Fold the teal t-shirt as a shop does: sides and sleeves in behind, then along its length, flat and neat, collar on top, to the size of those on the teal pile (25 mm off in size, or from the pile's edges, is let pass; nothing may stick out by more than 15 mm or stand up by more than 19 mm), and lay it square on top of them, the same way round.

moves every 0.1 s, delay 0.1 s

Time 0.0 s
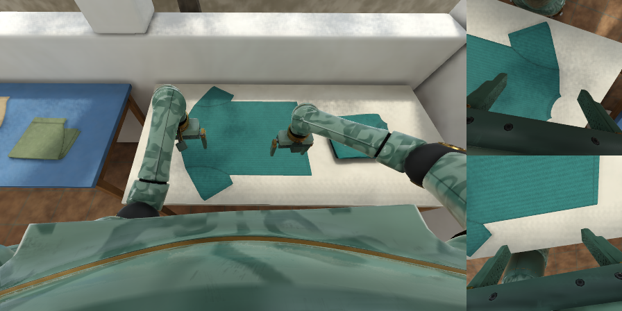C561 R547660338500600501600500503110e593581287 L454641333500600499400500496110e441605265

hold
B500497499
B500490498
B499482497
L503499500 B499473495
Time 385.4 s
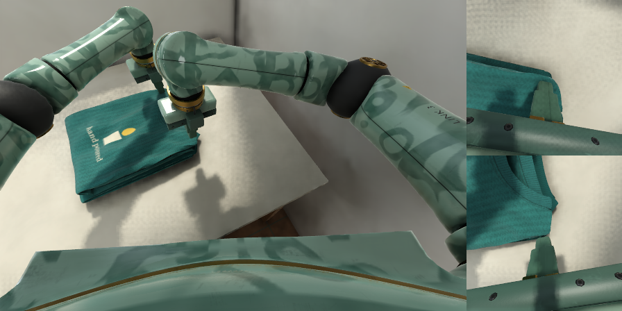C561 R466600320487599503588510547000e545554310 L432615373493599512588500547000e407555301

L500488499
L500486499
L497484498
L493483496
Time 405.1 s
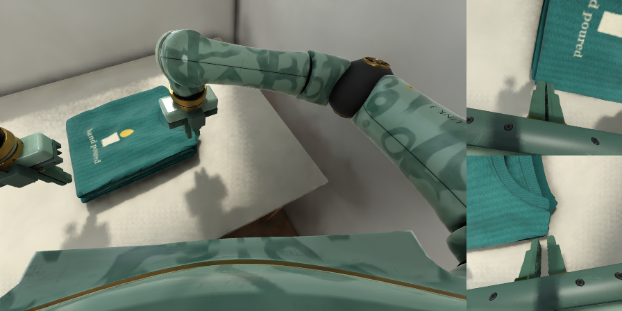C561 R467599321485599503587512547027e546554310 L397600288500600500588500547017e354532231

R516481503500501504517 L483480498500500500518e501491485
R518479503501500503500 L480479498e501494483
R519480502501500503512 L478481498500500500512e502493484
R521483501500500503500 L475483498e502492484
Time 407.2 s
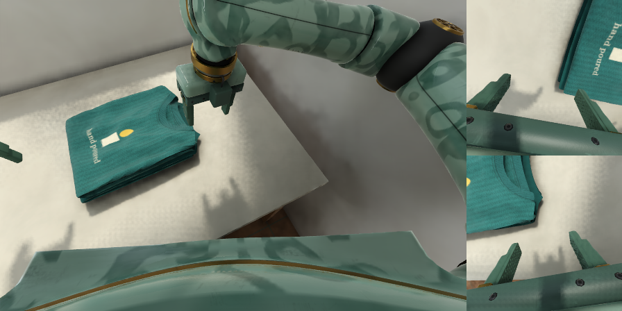C561 R479581319482598507587513547089e560542313 L373583287501600500588499547100e356524217

R492496496501500497500
hold
hold
hold
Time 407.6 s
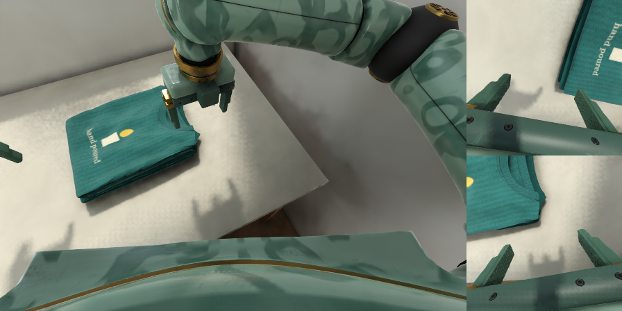C561 R476579318486599508588509547100e555539313 L373583287501600500588499547100e356524217

R500499500
hold
hold
hold
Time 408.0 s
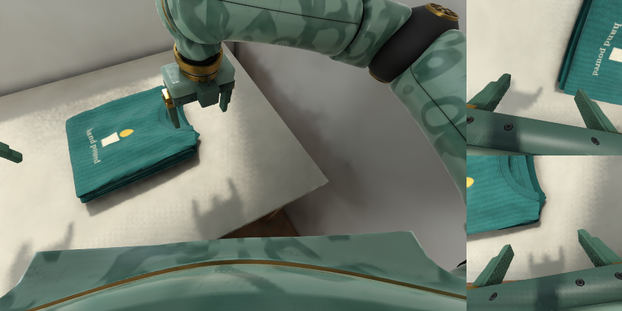C561 R476579318485599508588509547100e555539313 L373583287501600500588499547100e356524217

hold
hold
hold
hold
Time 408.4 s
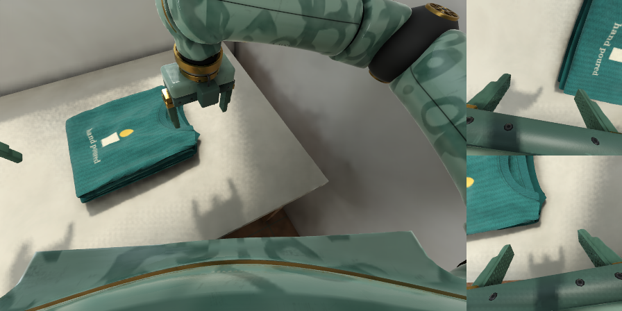C561 R476579318485599508588509547100e555539313 L373583287501600500588499547100e356524217

done
